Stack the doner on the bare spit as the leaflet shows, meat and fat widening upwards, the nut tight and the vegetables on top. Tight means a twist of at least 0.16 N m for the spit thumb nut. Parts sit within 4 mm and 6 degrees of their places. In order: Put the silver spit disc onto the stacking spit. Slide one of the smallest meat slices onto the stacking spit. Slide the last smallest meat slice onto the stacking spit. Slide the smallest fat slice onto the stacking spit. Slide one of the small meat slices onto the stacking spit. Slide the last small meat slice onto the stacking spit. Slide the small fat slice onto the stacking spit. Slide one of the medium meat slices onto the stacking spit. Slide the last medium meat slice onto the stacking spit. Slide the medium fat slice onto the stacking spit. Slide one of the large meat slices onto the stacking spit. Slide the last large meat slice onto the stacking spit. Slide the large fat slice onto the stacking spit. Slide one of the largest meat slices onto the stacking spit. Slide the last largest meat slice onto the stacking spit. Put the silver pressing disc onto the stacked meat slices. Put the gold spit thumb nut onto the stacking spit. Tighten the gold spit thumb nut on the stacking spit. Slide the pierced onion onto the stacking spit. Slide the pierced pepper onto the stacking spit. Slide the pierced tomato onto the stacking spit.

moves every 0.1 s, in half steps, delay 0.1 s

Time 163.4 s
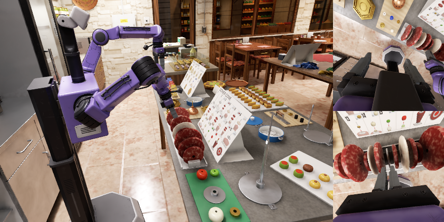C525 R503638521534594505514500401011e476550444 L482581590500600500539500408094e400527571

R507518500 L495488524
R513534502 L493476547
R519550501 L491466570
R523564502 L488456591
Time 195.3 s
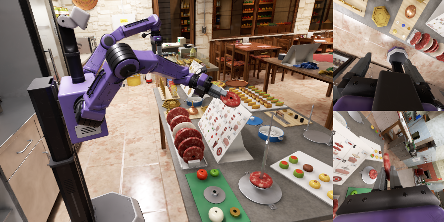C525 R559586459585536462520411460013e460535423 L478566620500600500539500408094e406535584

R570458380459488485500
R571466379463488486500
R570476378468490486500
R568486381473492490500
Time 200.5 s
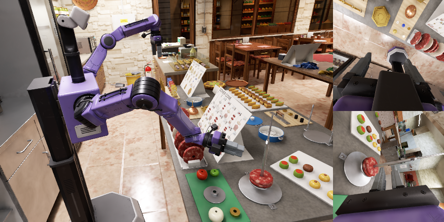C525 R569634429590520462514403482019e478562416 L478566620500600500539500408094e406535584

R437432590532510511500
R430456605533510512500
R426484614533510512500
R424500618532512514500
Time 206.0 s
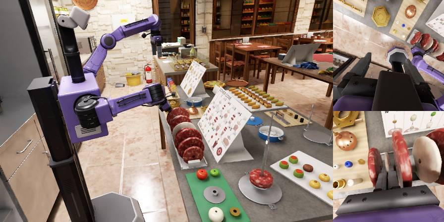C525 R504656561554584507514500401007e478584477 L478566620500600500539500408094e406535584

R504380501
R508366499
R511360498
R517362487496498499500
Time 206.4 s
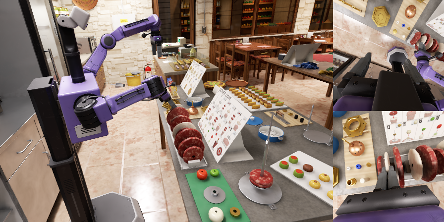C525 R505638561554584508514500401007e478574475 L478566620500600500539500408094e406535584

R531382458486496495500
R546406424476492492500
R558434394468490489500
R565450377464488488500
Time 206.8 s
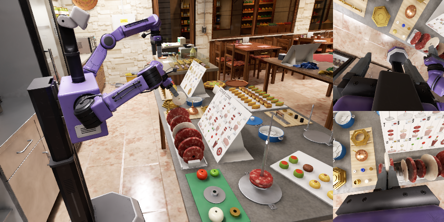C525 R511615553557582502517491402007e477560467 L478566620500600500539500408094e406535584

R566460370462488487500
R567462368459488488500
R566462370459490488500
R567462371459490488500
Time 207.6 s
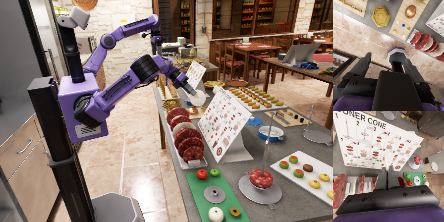C525 R532602512569569479526450417007e475548444 L478566620500600500539500408094e406535584

R566460372459488488500
R566460372461488486500
R568460374461488486500
R568460374461488486500
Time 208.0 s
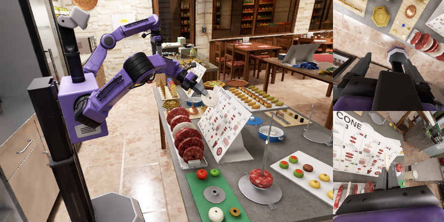C525 R544595491576558470527430433007e471544431 L478566620500600500539500408094e406535584

R568458374462488487500
R566458372462488487500
R565458374462488487500
R565460374461488486500
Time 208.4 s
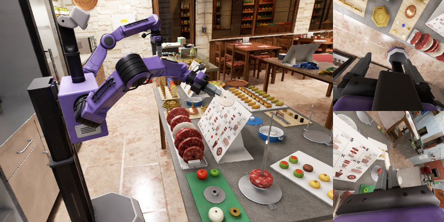C525 R555587469582544464525416453007e467543419 L478566620500600500539500408094e406535584

R565460377461488486500
R567464375462488487500e481528434
R567470375468490489500
R565480374473490490500
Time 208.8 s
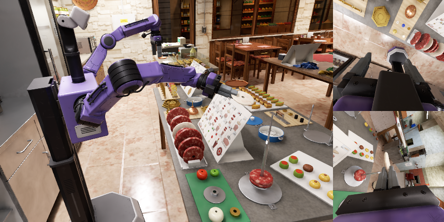C525 R567581448588529462521405475007e463546408 L478566620500600500538500408094e406535584

R563488377477492491500
R558498387480494493500
R544514416486496495500
R528530448491498496500
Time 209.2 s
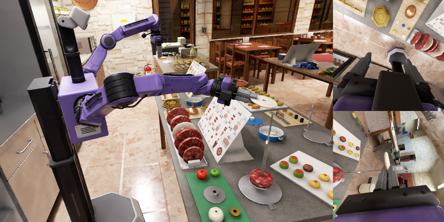C525 R578578426591519463517402490007e461553398 L478566620500600500538500408094e406535584

R512534477
R503526492
R500512500
hold
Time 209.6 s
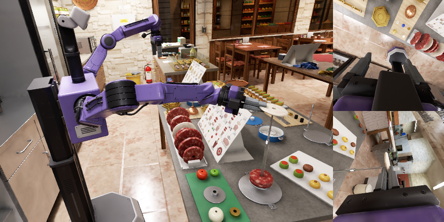C525 R582583420591516463515401494007e462556396 L478566620500600500539500408094e406535584

hold
R500500500
hold
R500502500
R498512499
R498526499
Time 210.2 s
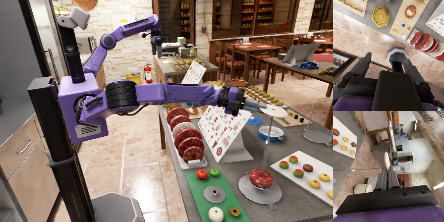C525 R582584420591516463515401494007e462557396 L478566620500600500539500408094e406535584

R500548500
R501568498
R504594498
R504612498
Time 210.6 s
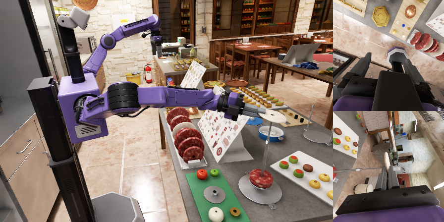C525 R582590420591516463515401494007e464558397 L478566620500600500539500408094e406535584

R504616498500498500500
R503604500
R500580500
R500560500
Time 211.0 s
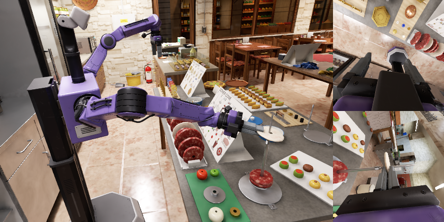C525 R583609419592516463515401494007e469564399 L478566620500600500539500408094e406535584

R500550500
R498560499
R501576498
R498596499498500499500
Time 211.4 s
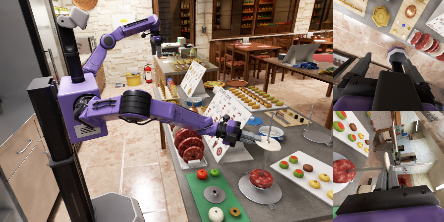C525 R582619420592516464515401494007e471567401 L477566620500600500539500408094e406535584

R500620500498500496500
R500628500499500494500
R500620500499500494500
R500600500
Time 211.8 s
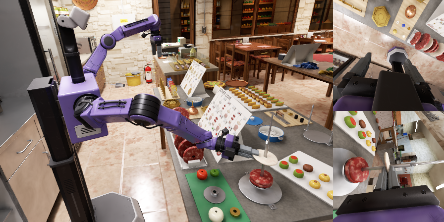C525 R582637420592514463513401495007e478574407 L478566620500600500539500408094e406535584

R500574500
R498552499500500500514
R498530499500500500506
hold
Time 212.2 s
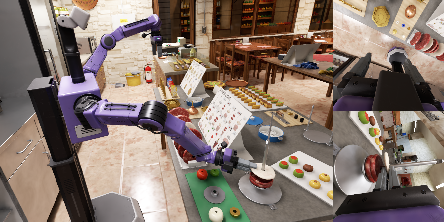C525 R582652420592512463511401495022e482582413 L478566620500600500538500408094e406535584

hold
hold
hold
hold
R486498505
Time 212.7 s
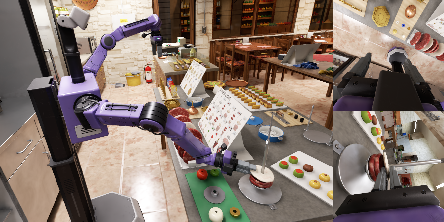C525 R582654420592512463511401495013e483584414 L478566620500600500538500408094e406535584

R472494512
R457480521502502501500e488476479
R451460526506502502500e483462473
R454428533511506505500e471446459
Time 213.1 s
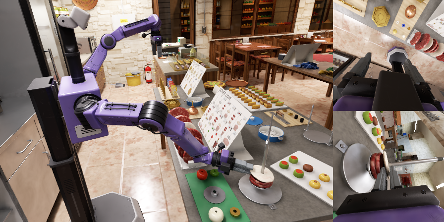C525 R578653421592513463512401495013e482582413 L478566620500600500539500408094e406535584

R460400535518508509500e462434454
R463382540523512512500e455434452
R462380542528512513500
R451396543531514515500
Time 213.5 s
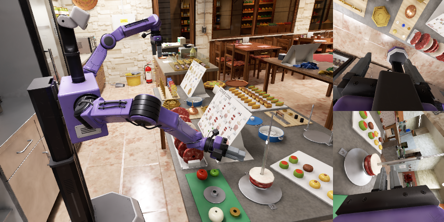C525 R570636428589522461517403483013e474569403 L478566620500600500539500408094e406535584

R443418540536516519505
R436452537537518520500
R434478533539520521500
R432498532540520520500
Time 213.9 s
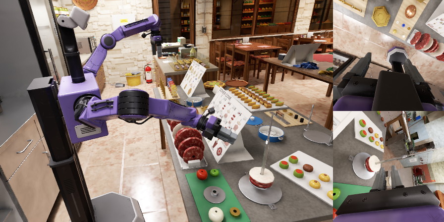C525 R561623434584537459523409465018e469564398 L478566620500600500539500408094e406535584

R430506531542520521500
R430508531542520521500
R429510530541520522500
R429510530541518522500
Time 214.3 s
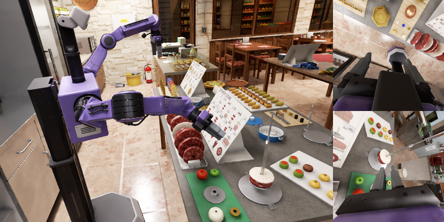C525 R549624439574556462528423442018e465565394 L478566620500600500539500408094e406535584

R429510532541518522500
R429510532541518522500
R429508532542520521500
R429508532542520521500
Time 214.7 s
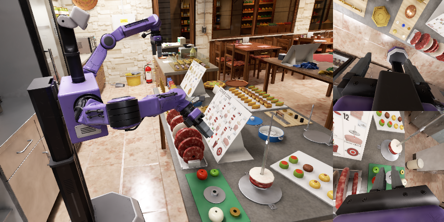C525 R537625445562573470529443423018e462567390 L478566620500600500539500408094e406535584

R429508532542520521500
R428508534541518522500
R430506535539518521500
R430506535541518522500
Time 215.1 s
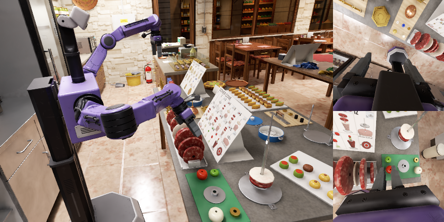C525 R525626450550585483525467409018e459572386 L478566620500600500539500408094e406535584

R432508535539518521500
R445522531536516519500
R463540527528514516500
R487554518517510510500
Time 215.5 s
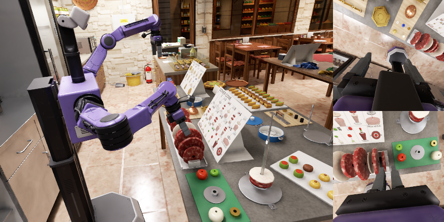C525 R514628456538592499518491402018e456578382 L478566620500600500539500408094e406535584

R505556511
R512546504503502502500
R510532503
hold
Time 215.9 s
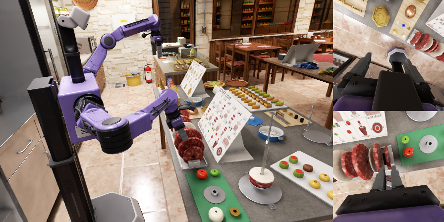C525 R513637459534594504514499401018e456580382 L478566620500600500539500408094e406535584

hold
hold
R504508501
R509520502
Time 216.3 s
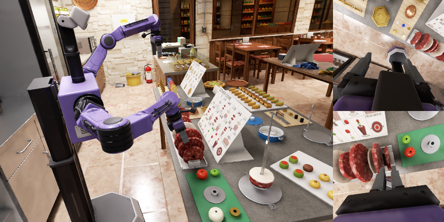C525 R513639459534594505514500401018e457580382 L478566620500600500539500408094e406535584

R516540502
R520556503
R523568502
R523568502
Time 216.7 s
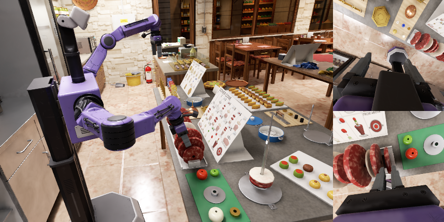C525 R517647459533594504514500401018e459579384 L478566620500600500539500408094e406535584

R519556504501498498500
R515540503
R509522502
R503510500
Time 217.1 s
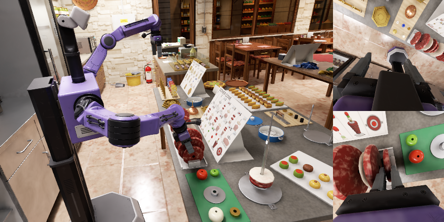C525 R520655460534594505515500401018e462579386 L478566620500600500539500408094e406535584

hold
R499500502500500500482
hold
hold
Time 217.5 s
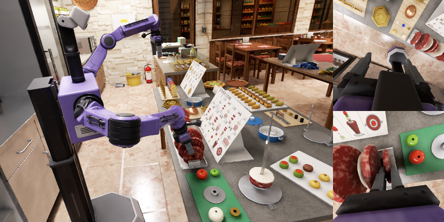C525 R520656460534594505515500401013e462579387 L478566620500600500539500408094e406535584

hold
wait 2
R500484500
R500464500
R503432500
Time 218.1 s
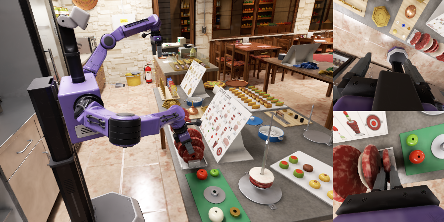C525 R520655460534594505515500401013e463579387 L478566620500600500539500408094e406535584

R503406500
R506382499
R509368502
R512360501
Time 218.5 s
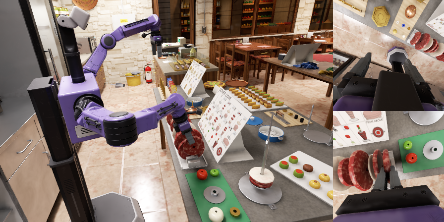C525 R521636460534594505515500401013e459576385 L478566620500600500539500408094e406535584

R513362499496500499500
R522378491488496493500
R530402482477490488500
R539428474467486484500
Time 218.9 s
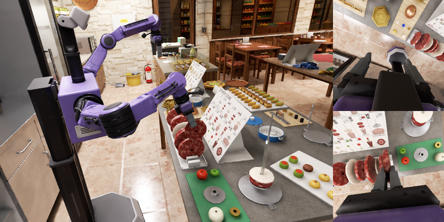C525 R524615458537593501517494402013e459568387 L478566620500600500539500408094e406535584

R542446469463484480500
R544456468461482479500
R544460468458482479500
R544458468458482479500
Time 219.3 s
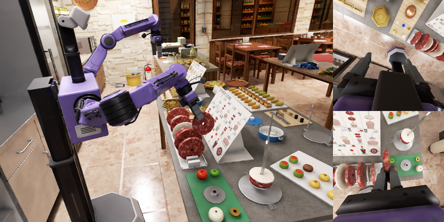C525 R530607454546588487524473407013e460563390 L478566620500600500539500408094e406535584

R544458468458482479500
R545458469459482478500
R544458470459482478500
R544458470459482478500e497482510
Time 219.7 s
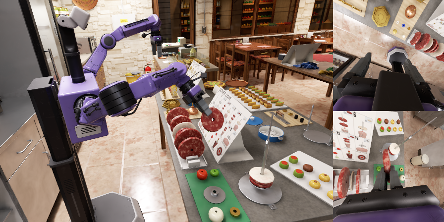C525 R538600448559576472528448419013e459557393 L478566620500600500539500408094e406535584

R542456469459482478500
R543456472459482478500
R543454472458482479500
R542456474460484480500
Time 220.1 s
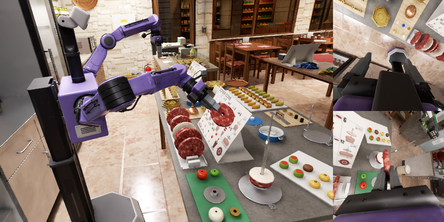C525 R547592443573557462528425440013e458553395 L478566620500600500539500408094e406535584

R542454474458482479500
R542454474461482479500
R543456472459482478500
R547456470459482478500
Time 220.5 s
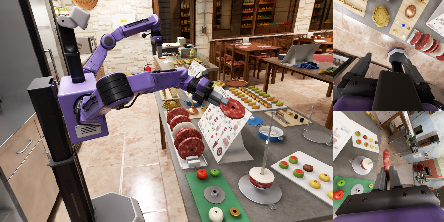C525 R553586439582541459524411460013e457551396 L478566620500600500539500408094e406535584

R555458466461484479500
R574466453464484481500
R593474437467486484500
R604488425475488487500
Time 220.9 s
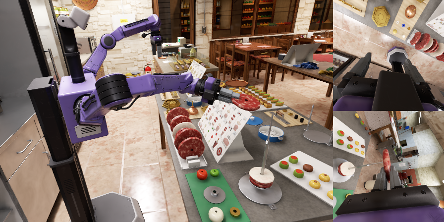C525 R564579432589521460515403483013e457552395 L478566620500600500539500408094e406535584

R602500426480492490500
R576518444488494493500
R546530467
R518532486
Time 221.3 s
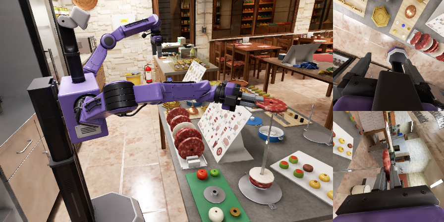C525 R580579421592511463511401496013e461556395 L478566620500600500539500408094e406535584

R504524495
R498514499
hold
R500502500
